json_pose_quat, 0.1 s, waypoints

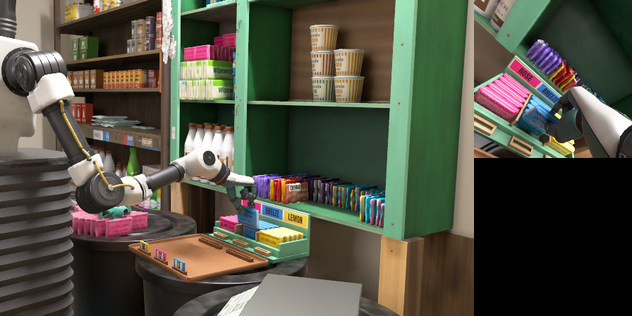R 576 -411 761, 27 -18 -94, 93 -22 31, 6, tips 15 32 124, 16 60 125, 7 45 62, -10 42 56, -22 42 51. Base. Camera -635 -1417 1087, 75 65 -11, 66 -75 2
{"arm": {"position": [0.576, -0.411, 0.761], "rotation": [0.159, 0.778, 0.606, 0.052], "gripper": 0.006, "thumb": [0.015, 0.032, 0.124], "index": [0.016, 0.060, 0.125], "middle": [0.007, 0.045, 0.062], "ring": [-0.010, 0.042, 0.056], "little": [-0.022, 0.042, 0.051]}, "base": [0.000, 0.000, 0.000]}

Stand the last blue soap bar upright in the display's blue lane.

{"arm": {"position": [0.577, -0.412, 0.753], "rotation": [0.156, 0.778, 0.606, 0.051], "gripper": 0.000, "thumb": [0.016, 0.047, 0.119], "index": [0.018, 0.047, 0.120], "ring": [-0.010, 0.043, 0.056], "little": [-0.022, 0.042, 0.052]}, "base": [0.001, 0.000, 0.000]}
